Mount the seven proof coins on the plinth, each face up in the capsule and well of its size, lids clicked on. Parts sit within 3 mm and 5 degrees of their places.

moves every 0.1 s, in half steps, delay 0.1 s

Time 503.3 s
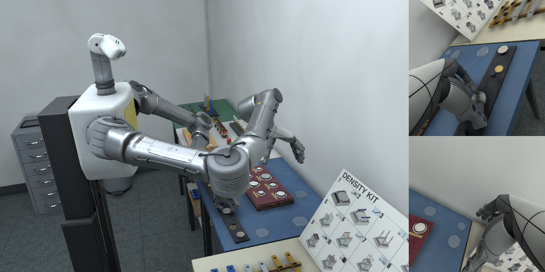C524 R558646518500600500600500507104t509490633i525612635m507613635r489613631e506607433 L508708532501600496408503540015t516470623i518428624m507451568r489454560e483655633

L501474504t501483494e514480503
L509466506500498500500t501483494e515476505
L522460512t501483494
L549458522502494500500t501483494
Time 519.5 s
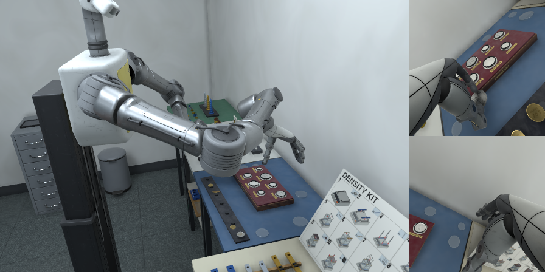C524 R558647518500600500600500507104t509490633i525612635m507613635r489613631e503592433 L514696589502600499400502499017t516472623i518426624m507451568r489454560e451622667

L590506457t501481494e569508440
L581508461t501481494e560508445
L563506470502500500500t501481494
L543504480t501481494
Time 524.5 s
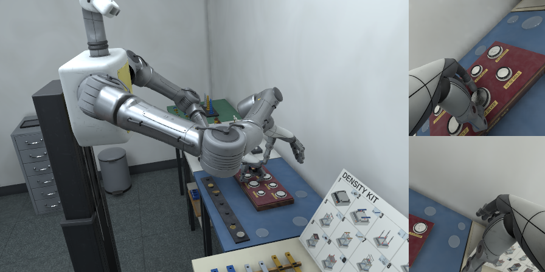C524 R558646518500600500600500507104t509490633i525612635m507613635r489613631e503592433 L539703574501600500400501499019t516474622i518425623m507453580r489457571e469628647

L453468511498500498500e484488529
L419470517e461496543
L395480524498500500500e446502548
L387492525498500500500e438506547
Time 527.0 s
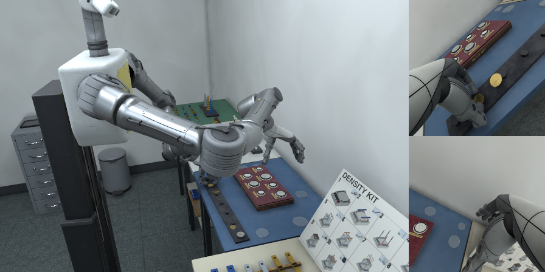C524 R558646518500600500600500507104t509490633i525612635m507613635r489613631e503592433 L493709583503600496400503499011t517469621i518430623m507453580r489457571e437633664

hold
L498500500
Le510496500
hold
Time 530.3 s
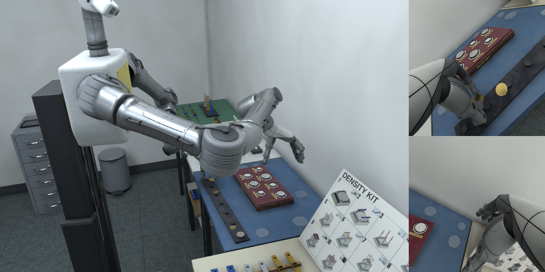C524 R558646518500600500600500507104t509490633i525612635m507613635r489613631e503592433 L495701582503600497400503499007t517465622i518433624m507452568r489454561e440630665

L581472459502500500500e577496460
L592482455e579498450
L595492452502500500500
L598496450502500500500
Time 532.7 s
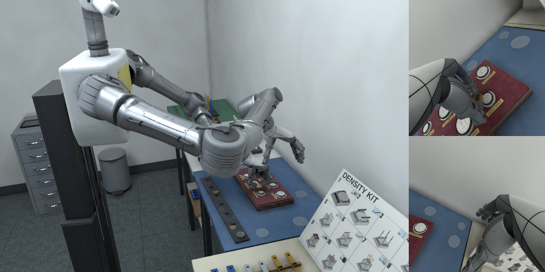C524 R558646518500600500600500507104t509490633i525612635m507613635r489613631e503592433 L545699559501600500400501499007t517465622i518433624m507452568r489454561e476629635

L507512485
L507516485
L504516493
L498514498
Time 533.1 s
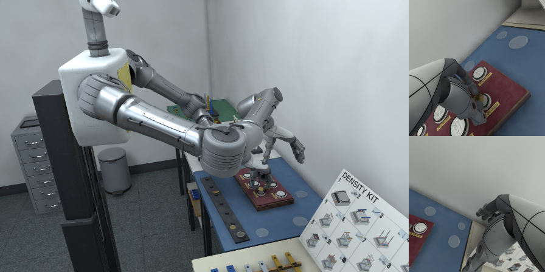C524 R558646518500600500600500507104t509490633i525612635m507613635r489613631e503592433 L546702556501600500400501499007t517465622i518433624m507452568r489454561e477630633

L496508499
L498504500
L498504502
L498502502
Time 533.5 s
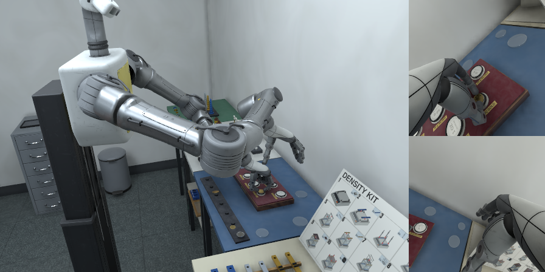C524 R558646518500600500600500507104t509490633i525612635m507613635r489613631e503592433 L546704556501600500400501499007t517465622i518433624m507452568r489454561e476631631

hold
hold
Lt501494498i501506497
Lt500500499i500501500
Lt500501500i500499500
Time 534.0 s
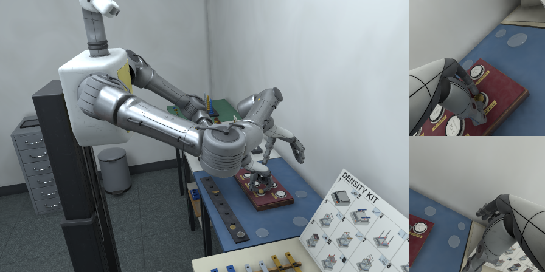C524 R558646518500600500600500507104t509490633i525612635m507613635r489613631e503592433 L546704556502600500400501499007t517466622i518433624m507452568r489454561e476632631

Lt500501500
Lt500502500i500498500
L496498501
L494496501t500501500i500498500
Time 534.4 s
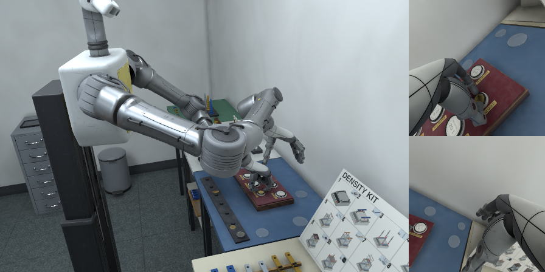C524 R558646518500600500600500507104t509490633i525612635m507613635r489613631e503592433 L546704556501600500400501499009t517467622i518432624m507452568r489454561e476632631

L492496500
L492498500m500501503r500501503
L492498500m500500506r500502506
Li500501500m500500506r500503507
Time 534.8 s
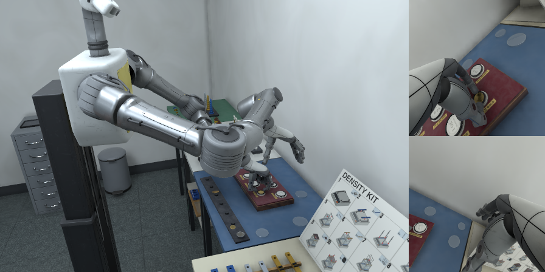C524 R558646518500600500600500507104t509490633i525612635m507613635r489613631e503592433 L545704556502600500400502499010t517468622i518431624m507453570r489454562e476632632

L496498499t500499500m500500507r500502507
Lm500500506
Lm500501505r500500503
Lm500500502
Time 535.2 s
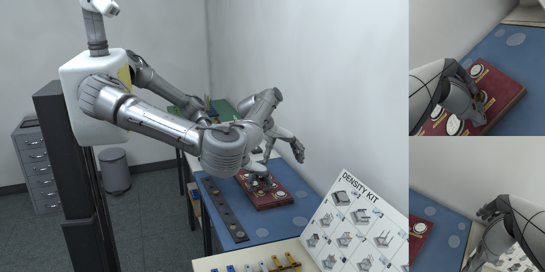C524 R558646518500600500600500507104t509490633i525612635m507613635r489613631e503592433 L545704556501600500400501499009t517467622i518431624m507453578r489457570e476632632

L498496502t499503500i499497500m500500501
L500492500t499507500i499493500
L498484502
L491476502e506488509
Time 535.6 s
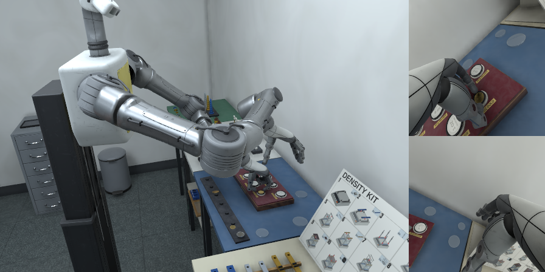C524 R558646518500600500600500507104t509490633i525612635m507613635r489613631e503592433 L545703556501600500400501499015t516471622i517427624m507453580r489457571e476632632

L469470514494496499500e492490529
L433468528488492500500
L404474540482488498500
L391486546478486498500e414520577
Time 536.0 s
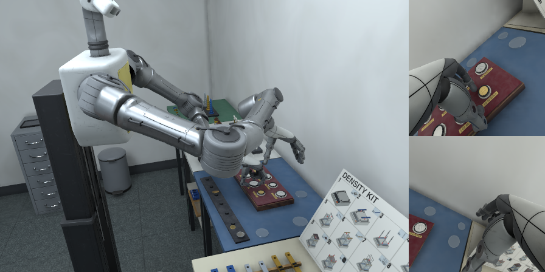C524 R558647518500600500600500507104t509490633i525612635m507613635r489613631e503592433 L536697559502600494400502495019t516474622i517424624m507453580r489457571e473631639

L387500547476486499500e404520575
L387512547478486500500e395518569
L391520546478488500500e390518560
L398524541480488498500e390512552
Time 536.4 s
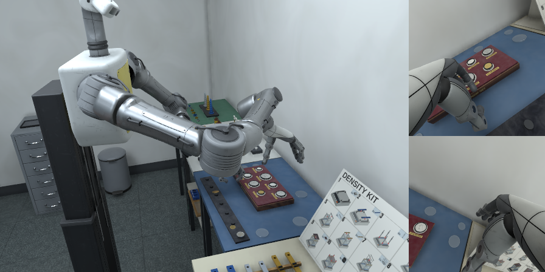C524 R558646518500600500600500507104t509490633i525612635m507613635r489613631e503592433 L514698568505598479401502485019t516474622i517424624m507453580r489457571e453635654

L414522534482490498500e407508539
L437516522488492500500e434502526
L462512515492496500500
L478506508496498499500
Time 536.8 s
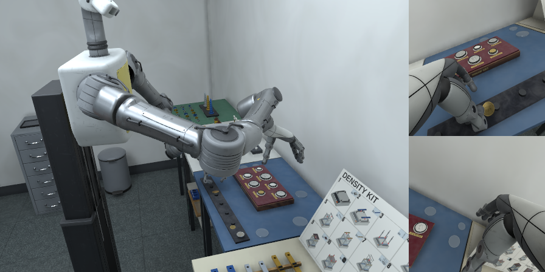C524 R558646518500600500600500507104t509490633i525612635m507613635r489613631e503592433 L498701574508595468402501478019t516474622i517424624m507453580r489457571e434637662

L489504504
hold
hold
hold
hold
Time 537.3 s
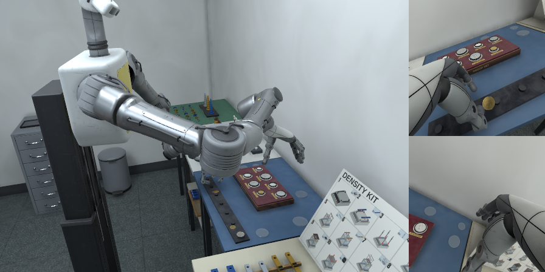C524 R558646518500600500600500507104t509490633i525612635m507613635r489613631e503592433 L497702575508594467402501478019t516474622i517424624m507453580r489457571e430637663

hold
L498498498
hold
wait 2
L502512490500500502500
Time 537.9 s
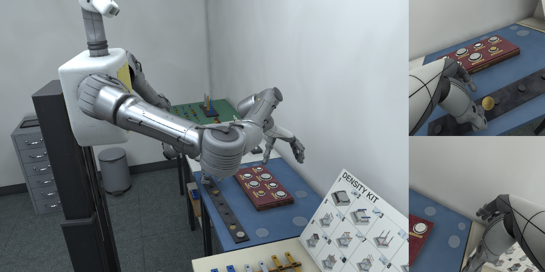C524 R558646518500600500600500507104t509490633i525612635m507613635r489613631e503592433 L497702574508594467402501478019t516474622i517424624m507453580r489457571e430637663

L503526482
L504532480
L501528484
L500522490
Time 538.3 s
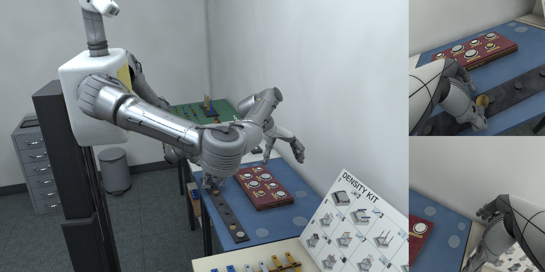C524 R558646518500600500600500507104t509490633i525612635m507613635r489613631e503592433 L498708571507594467402500478019t516474622i517424624m507453580r489457571e431640660

L499514494e510504492
L498508498e511500498
L500506500e507500497
hold
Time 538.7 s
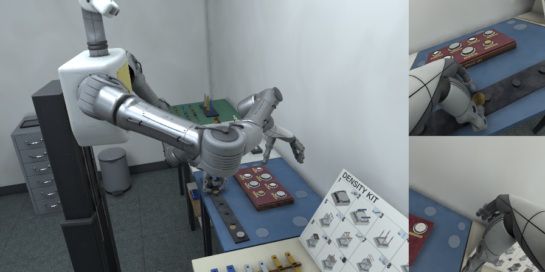C524 R558646518500600500600500507104t509490633i525612635m507613635r489613631e503592433 L498711570507594467402500478019t516474622i517424624m507453580r489457571e431641658

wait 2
Lt500498500i500502500
Lt501495500i501506500
Lt501495500
Lt501495500i501506500
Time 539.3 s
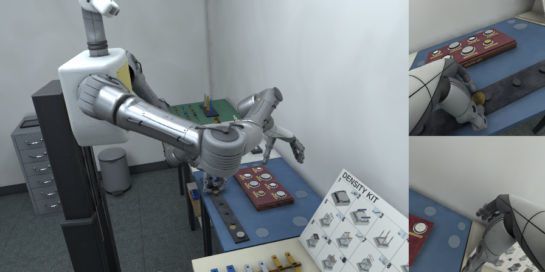C524 R558646518500600500600500507104t509490633i525612635m507613635r489613631e503592433 L498711570507594467402500478016t516472622i517427624m507453580r489457571e431642658

Lt501495500i501506500
Lt500495499i500505498
Lt500495498m500500498r500500498
Li501505497m500500497r500500497
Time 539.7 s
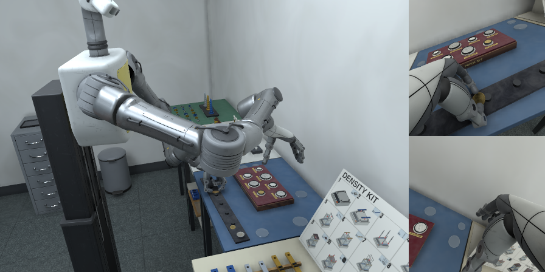C524 R558646518500600500600500507104t509490633i525612635m507613635r489613631e503592433 L498711570507594467402500478011t516469623i518430625m507453580r489457571e431641658

Lt500494498i501506497m500500496r500500497
Lt500492498i501508497m500500497r500500497
Lt500491498i501509497m500500497r500499497
hold
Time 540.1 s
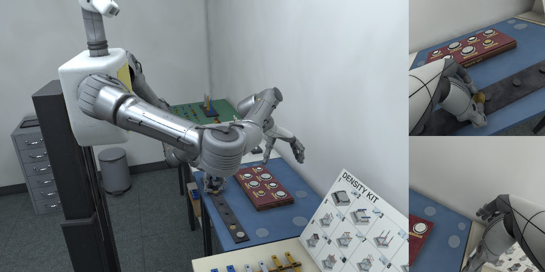C524 R558646518500600500600500507104t509490633i525612635m507613635r489613631e503592433 L498711570507594467402500478011t516469622i518430624m507453576r489457568e431642658

Lt501490497i502510496m500500497r500499498
Lt500493498i501508497m500500497r500499497
L498498500t500493498m500500497
Lt500493498m500500497r500499497
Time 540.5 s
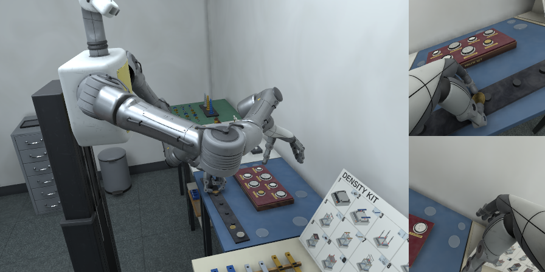C524 R558646518500600500600500507104t509490633i525612635m507613635r489613631e503592433 L498711570507594467402500478011t516469622i518430624m507453572r489455564e431641658

L498496500t500493498m500500497
hold
L498494502t500493498m500499498r500499499
L498492502
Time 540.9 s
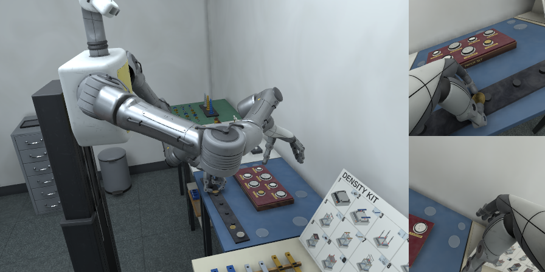C524 R558646518500600500600500507104t509490633i525612635m507613635r489613631e503592433 L498711570507594467402500478011t516469622i518430624m507453569r489454561e431641658

L497490504
L497488504
L497482505
L498476508
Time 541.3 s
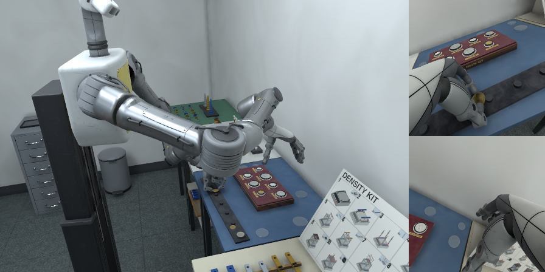C524 R558646518500600500600500507104t509490633i525612635m507613635r489613631e503592433 L498709571507594467402500478012t516469622i518430624m507452568r489453561e431641659

L502468513
L507460518504502501500
L525456527508502502500e538464524
L548456536514504503500
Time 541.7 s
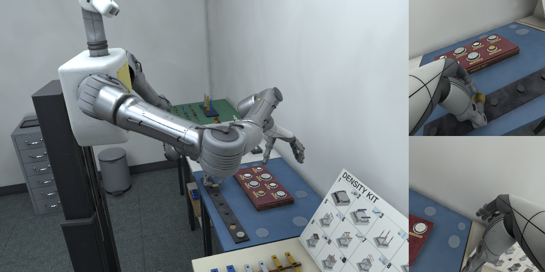C524 R558646518500600500600500507104t509490633i525612635m507613635r489613631e503592433 L498703574507595468402500478012t516469622i518430624m507452568r489453561e432637662

L571468543520506502500t500492498
L586482548524508503500t500492498
L593494547524508503500t500493498e576458497
L591500546524508503500t500491497i502509496e573460492
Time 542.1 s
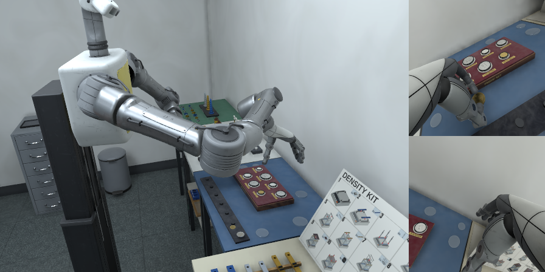C524 R558646518500600500600500507104t509490633i525612635m507613635r489613631e503592433 L512697583504598480402501482012t516469623i518430624m507452568r489453561e444629665

L583504543522506502500t500490497i502511496e564468486
L570506536520506502500t500488496i502512495e552476484
L550506526514504501500t500487496i502514494e538486485
L531504516510502500500t501485495i503515493
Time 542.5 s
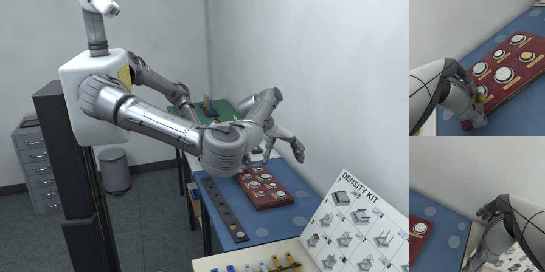C524 R558646518500600500600500507104t509490633i525612635m507613635r489613631e503592433 L529698592501600495401501487012t516469623i518430624m507452568r489453561e456622663

L516500509t501487496i503514494
L509498504504500499500t500491497i502509496r500500499
L504498503t500493498i501508497
Lt500493498
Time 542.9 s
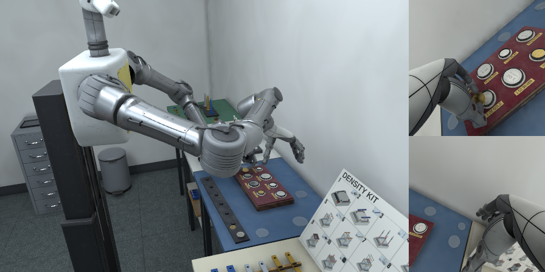C524 R558646518500600500600500507104t509490633i525612635m507613635r489613631e503592433 L534699595501600500401501488012t516469623i519430624m507452568r489453561e460621662

Lt500493498
Lt500493498
Lt500493498
Lt500493498
L498500498
L504506491
L507512483
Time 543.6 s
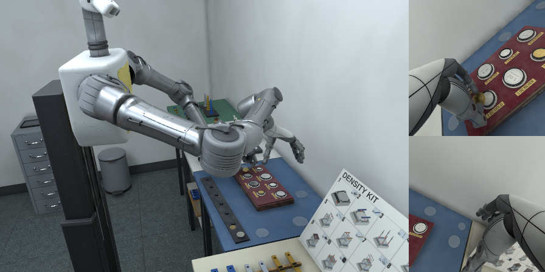C524 R558646518500600500600500507104t509490633i525612635m507613635r489613631e503592433 L535699595501600500401501488012t516469623i518430624m507452568r489453560e460621662

L507516485
L504516493
L500512498
L498508500
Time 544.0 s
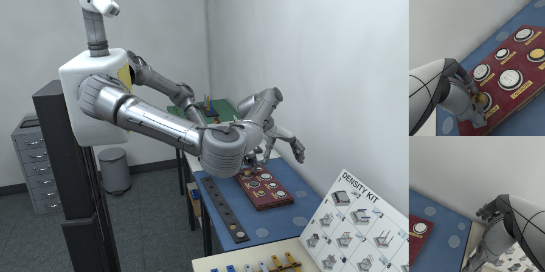C524 R558646518500600500600500507104t509490633i525612635m507613635r489613631e503592433 L536703593501600500401501488012t516469623i518430624m507452568r489453560e461624659

L498506500
hold
L498500500
hold
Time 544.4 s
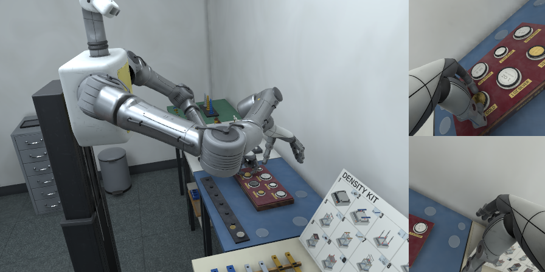C524 R558646518500600500600500507104t509490633i525612635m507613635r489613631e503592433 L536704593501600500401501488012t516469623i518430624m507452568r489453560e461625658

hold
Lt500496499i500504498
Lt500501500i500501500
Li500499500
Lt500501500
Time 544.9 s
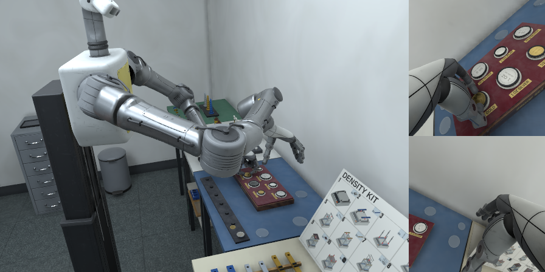C524 R558646518500600500600500507104t509490633i525612635m507613635r489613631e503592433 L536704593501600500401501488012t516470623i518431624m507452568r489453560e461625658

Lt500501500i500498500
Lt500501500i500498500
Li500497500
L494498499
L492498498
L492498498m500501505r500502505
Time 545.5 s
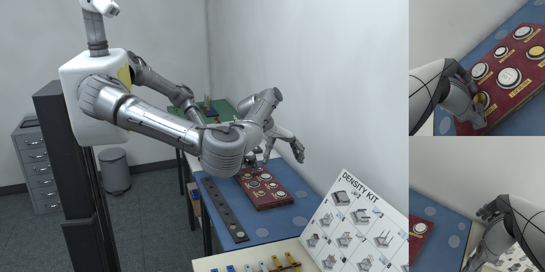C524 R558646518500600500600500507104t509490633i525612635m507613635r489613631e503592433 L536704593501600500401501488015t516471623i518427624m507452568r489453560e460625658

L492498498i500501500
L492498498
Lm500500503r500501503
L496498499m500500505r500501504
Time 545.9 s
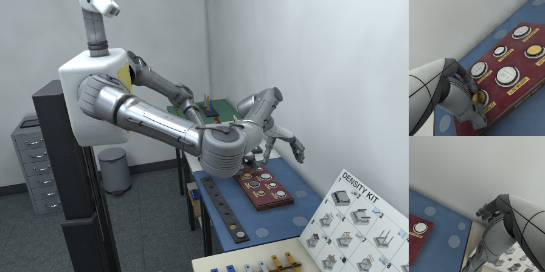C524 R558646518500600500600500507104t509490633i525612635m507613635r489613631e503592433 L535704593501600500401501488014t516471623i518427624m507453572r489455565e460625658

Li499500500m500500506r500501505
Lr500500504
Lm500500503
Rm500499500
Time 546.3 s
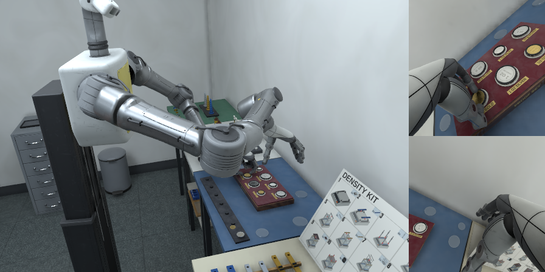C524 R558646518500600500600500507104t509490633i525612635m507613635r489613631e503592433 L534704593501600500401501488014t516471623i518428624m507453578r489457570e460625658

Ri497500500m499484499r500491501 Lr500500501
Ri494500500m498457486r499460495
Ri493500499m499441461r500434467
Ri494500499m501454449r500444446
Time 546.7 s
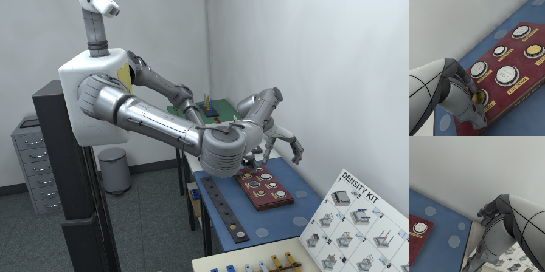C524 R558646518500600500600500507090t509490633i521612635m505581628r488586630e503592433 L534704593501600500401501488014t516471623i518428624m507453580r489456571e460625658

Rm502479461r502473451
Rm501495482r501496473
Rm501499495r501500490
Rr500500495
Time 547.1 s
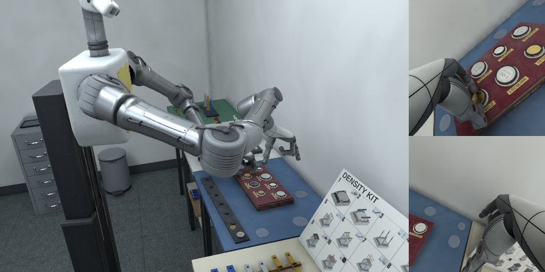C524 R558646518500600500600500507074t509490633i516612634m507547581r489543575e503592433 L534704593501600500401501488014t516471623i518428624m507453580r489456571e460625658

Rm500500499
hold
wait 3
R487508493500496500500t501505501i500492502 L498494500
R474522485500490500500t501508501i500488502 L500488500
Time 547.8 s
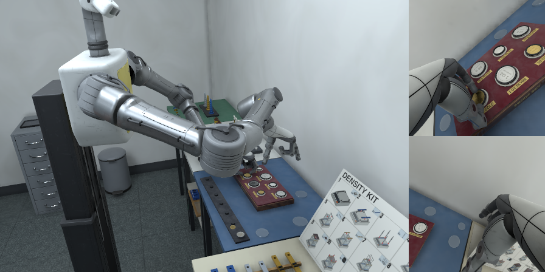C524 R558646518500600500600500507073t509490633i516612634m507547580r489543571e503592433 L534704593501600500401501488014t516471623i518428624m507453580r489456571e460625658

R456544473502482498500t502511500i500486501 L500478500e511484504
R442560464502474498500t502511500i500488499 L498464500
R430572460502472498500t502510499i500490495 L498434502
R430574460502472498500t502509496i500491492 L498404508
